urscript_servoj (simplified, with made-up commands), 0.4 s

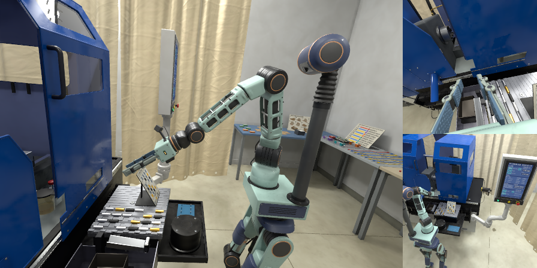R joints -61 18 -43 123 5 -12 14, 616 187 1163, 83 14 -55, 14 -99 -5, 42. Torso joints 429. Base. Camera 375 886 1514, -2 -96 -26, -100 0 9
servoj([-1.0586, 0.3110, -0.7538, 2.1418, 0.0791, -0.2042, 0.2423])
rq_move(177)
set_torso([0.429])
set_base([0.000, 0.000, 0.0000])

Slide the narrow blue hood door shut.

servoj([-1.2060, 0.3820, -0.8599, 2.0201, 0.1408, -0.3027, 0.2500])
rq_move(174)
set_base([0.000, 0.000, 0.0001])
